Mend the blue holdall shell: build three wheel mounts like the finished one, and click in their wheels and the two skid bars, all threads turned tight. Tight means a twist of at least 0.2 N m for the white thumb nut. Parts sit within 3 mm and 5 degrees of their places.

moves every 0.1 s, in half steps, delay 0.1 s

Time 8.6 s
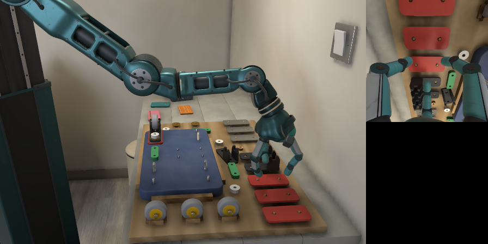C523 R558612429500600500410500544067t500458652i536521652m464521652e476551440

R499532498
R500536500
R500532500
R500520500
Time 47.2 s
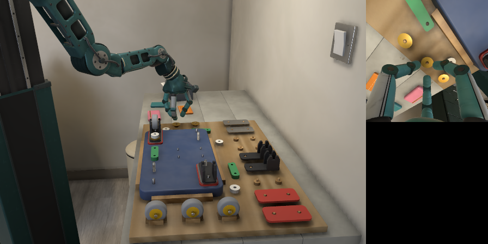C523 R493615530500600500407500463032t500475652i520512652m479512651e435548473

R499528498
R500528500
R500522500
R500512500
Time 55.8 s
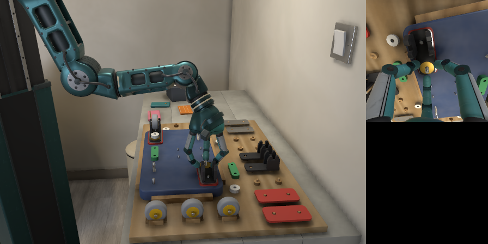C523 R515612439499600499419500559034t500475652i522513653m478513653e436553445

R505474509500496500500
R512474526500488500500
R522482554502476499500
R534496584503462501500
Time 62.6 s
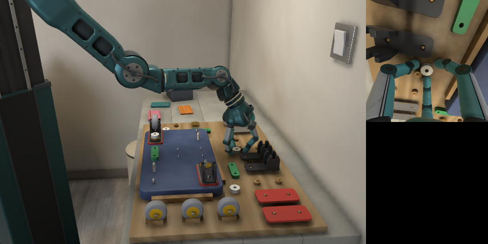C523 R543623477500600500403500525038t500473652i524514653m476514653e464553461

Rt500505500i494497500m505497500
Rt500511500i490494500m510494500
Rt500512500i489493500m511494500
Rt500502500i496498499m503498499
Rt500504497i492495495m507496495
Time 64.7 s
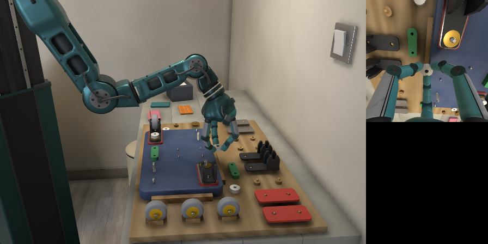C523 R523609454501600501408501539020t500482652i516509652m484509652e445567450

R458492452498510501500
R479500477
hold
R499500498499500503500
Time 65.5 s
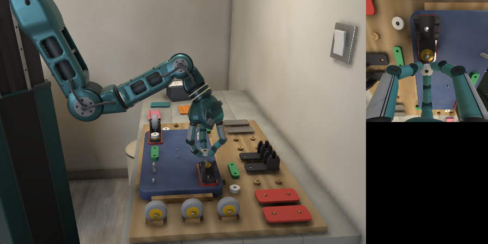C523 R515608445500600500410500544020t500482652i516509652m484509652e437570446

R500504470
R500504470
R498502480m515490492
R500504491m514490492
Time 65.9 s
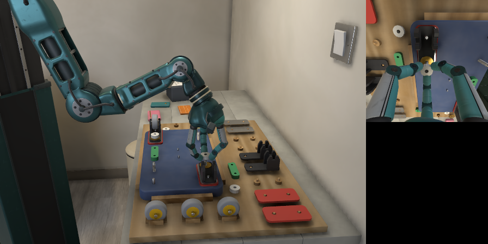C523 R515608440500600500410500544020t500482652i516509652m484509652e436570445

R501508497m514490492
R500508500i485491492m514490492
R500506500m514490492
R500504500m514490492
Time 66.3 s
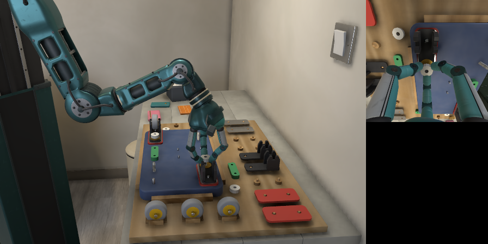C523 R515609439500600500410500544020t500482652i516509652m484509652e436571444

Rm514490492
Rm514490492
Rm514490492
Rm514490492
R500506500m514490492
R500510500m514490492
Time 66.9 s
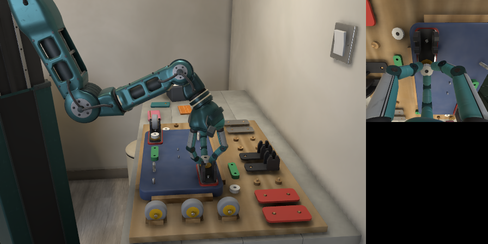C523 R515610439500600500410500544020t500482652i516509652m484509652e436571444

R500510500t500512494m514490492
R500506500m514490492
Rm514489492
Rt500511495m514489492
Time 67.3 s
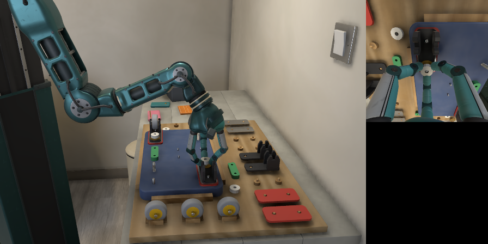C523 R515611440500600500410500544020t500482651i516509652m484509652e436571444

Rm514489492
Rm514489492
Rt500508496i489493494m511492494
R498504501t500503499i496498498m504497498
R495502503t500499500i501500500m499500500
R493502504t500499500m499501500
R490504503t500499500i501501500m498501500
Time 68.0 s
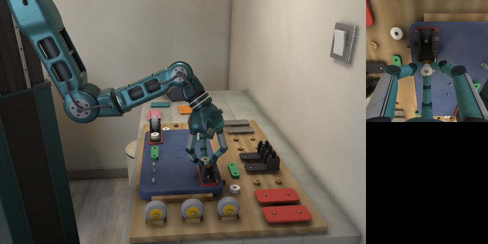C523 R515611440500600500410500544023t500480652i517510652m483510652e435571444

R491502505t500499500i502501500m498501500
R489502506t500496499i506504500m495503500
R489502506t500489499i511506500m490506500
R491502505t500483499i514508500m487508500
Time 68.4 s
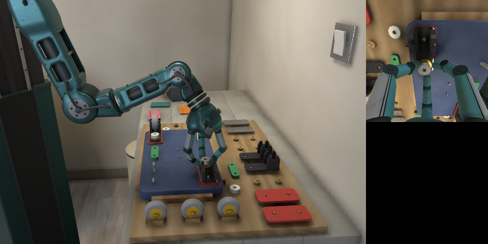C523 R513611440500600500410500544033t500474652i520512652m479512652e434571445

R493500504t500483499
R495498503t500493500i507504500
R495500503t500501501
R492500502t500504501
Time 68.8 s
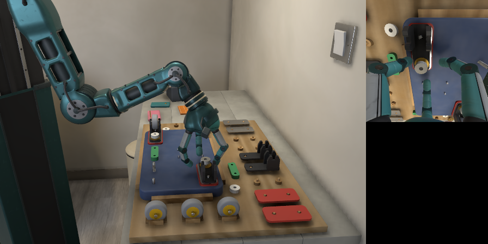C523 R512612441500600500410500544061t500458651i532519652m468519652e433572445

R484500495
R474500489
R467500490t500501500
R467500497
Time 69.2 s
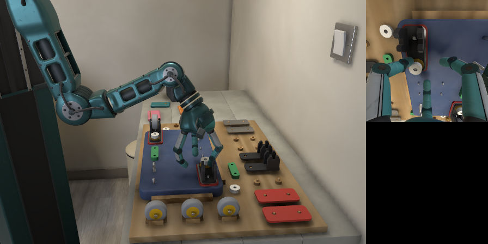C523 R508612440500600500410500544062t500459653i533519652m467519652e430572444

R469502510t500504499
R475500520t500505499
R485500531500500500500t500506499
R499500537
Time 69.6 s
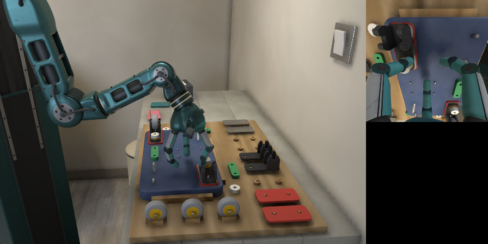C523 R502612441500600500411500545061t500460652i533519652m467519652e424574444

R515500537t500503500
R527502529
R534502516t500497501
R535500502t500494501
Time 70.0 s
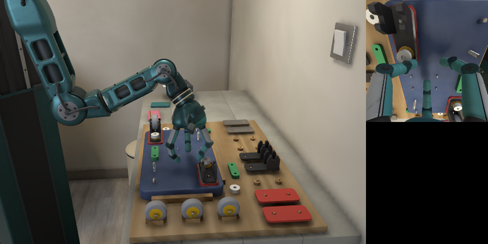C523 R504612448500600500411500545055t500469651i533519652m467519652e426573446

R532500487t500491502
R527500474t500489502
R516502466t500487503
R505500459t500486503
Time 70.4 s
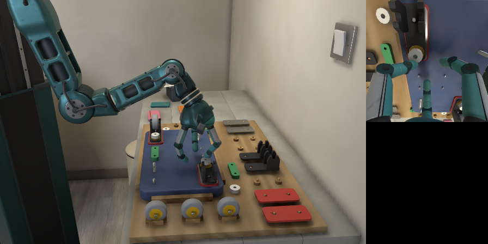C523 R510612447500600501410500543055t500469651i533519652m467519652e431572446

R488500457t500488502
R477500469
R472500486t500502500
R472500499t500506499
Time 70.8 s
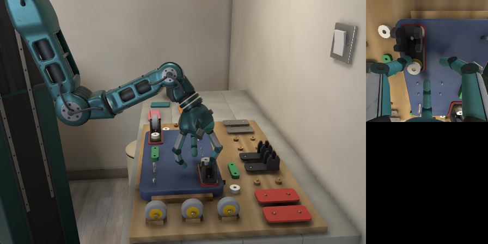C523 R508612440500600500410500544065t500454653i533519652m467519652e429573444

R474502512t500506499
R479500520t500506499
R487500530t500507499
R498500538t500508499
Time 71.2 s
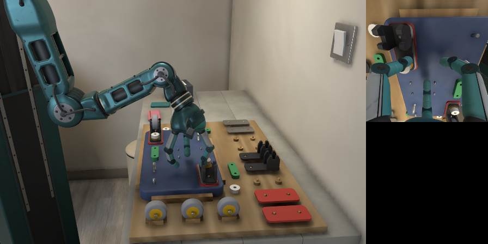C523 R503612441500600499411500545062t500458653i533519652m467519652e424574444

R513500541
R527500533
R536502517t500498500
R536502499t500496500
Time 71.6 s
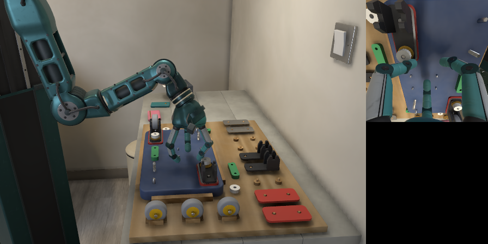C523 R505612448500600500411500545056t500468651i533519652m467519652e426573446

R530500484t500493501
R524500473t500490502
R516500466t500487503
R505500459t500485503
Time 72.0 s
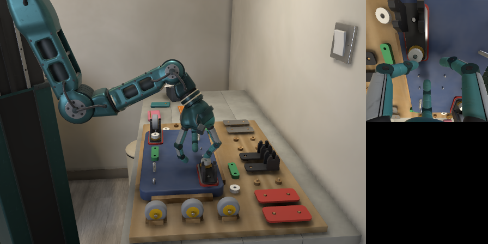C523 R510612447500600501410500543054t500470650i533519652m467519652e431572446

R490500456t500486503
R476502463
R470500482
R470500500t500505499
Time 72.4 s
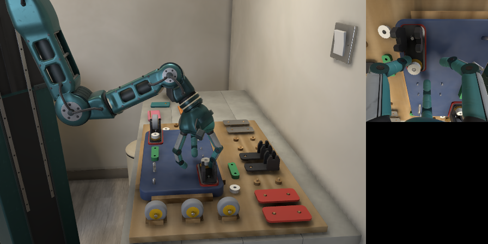C523 R508612439500600500410500544065t500455653i533519652m467519652e429573444

R475500516t500507499
R480500522
R488500529t500507499
R498500538t500507499
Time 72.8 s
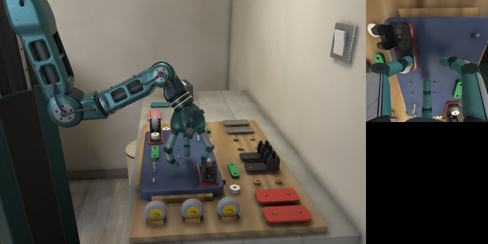C523 R502612441500600499411500545063t500458653i533519652m467519652e424574444

R513500541t500506499
R527502533
R536502517
R538502498t500496501
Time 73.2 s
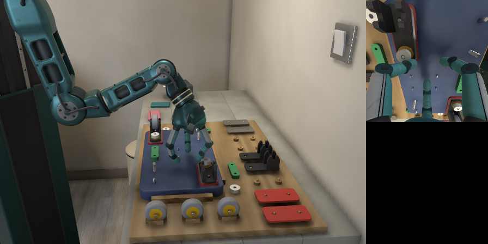C523 R505612448500600500411500545056t500468651i533519652m467519652e426573446

R531500481t500494502
R522500472t500490503
R513500466t500488503
R506500460t500487503
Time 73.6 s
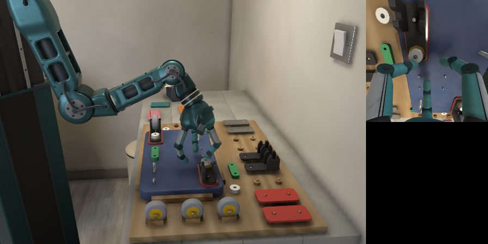C523 R510612447500600501410500543054t500470651i533519652m467519652e431572446

R498502462t500487502
R492502477t500495500
hold
Rt500504499
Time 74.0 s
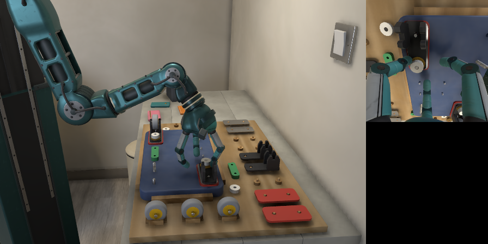C523 R510612441500600500410500544064t500456653i533519652m467519652e431572445

R503500505t500506499
R505500504
R497500499t500505499
R486500491t500505499
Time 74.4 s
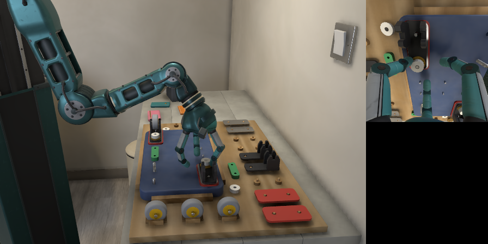C523 R510612442500600500411500545062t500459653i533519652m467519652e431572445

R476500490t500505499
R471502493t500506499
R467502502t500508499
R467502515t500509499
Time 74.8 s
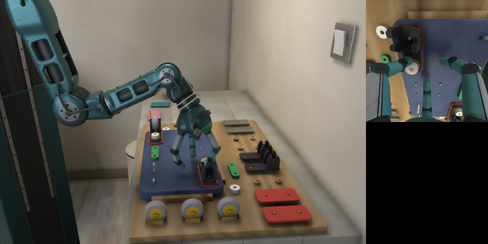C523 R506612440501600500411501545063t500457653i533519652m467519652e428573444

R477502528t500510499
R490500537t500508499
R507500537t500503499
R519500531t500498500
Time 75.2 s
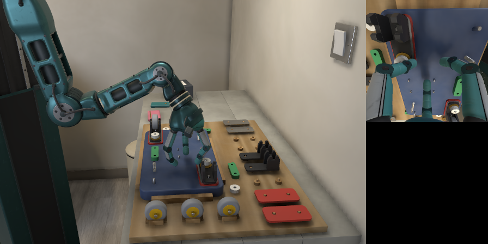C523 R502612445500600500411500545056t500467652i533519652m467519652e424574445

R527502517t500496500
R531500503t500494501
R528500489t500493501
R527500479t500491502
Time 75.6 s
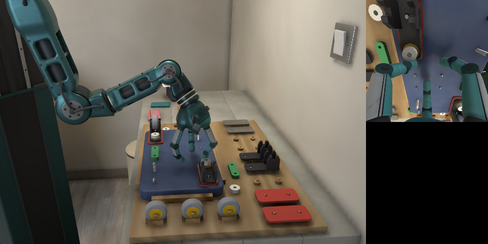C523 R507612449500600500410500544055t500468651i533519652m467519652e428573446

R518502470t500490502
R508500464t500490502
R493502461t500492502
R481502469t500497501
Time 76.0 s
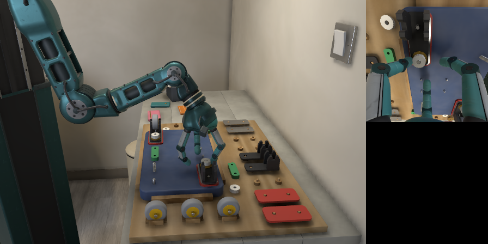C523 R511612444500600500410500544063t500457653i533519652m467519652e431572446

R474500482t500501500
R471498493t500505499
R471500505t500507499
R474502514t500508499
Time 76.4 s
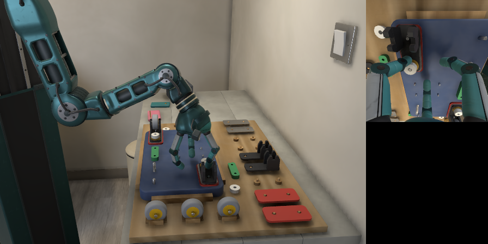C523 R506612440500600500410500544064t500455653i533519652m467519652e427573444

R480502527t500509498
R489500538t500510498
R504500541
R523500538t500504499
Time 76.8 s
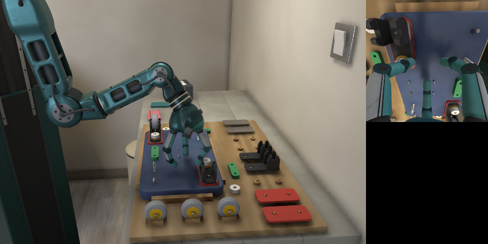C523 R502612444500600500411500545058t500465651i533519652m467519652e423574445

R530502522t500499500
R534500504t500497501
R530500488t500496501
R524500478t500493502
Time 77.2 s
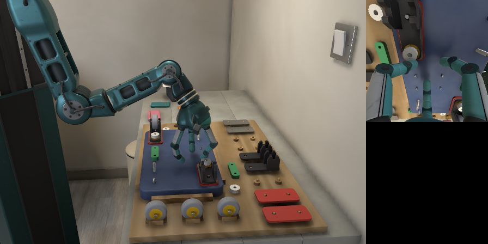C523 R508613449500600500410500544054t500470650i533519652m467519652e428573446

R516500471t500490503
R506500465t500489503
R499502464t500490502
Rt500495501
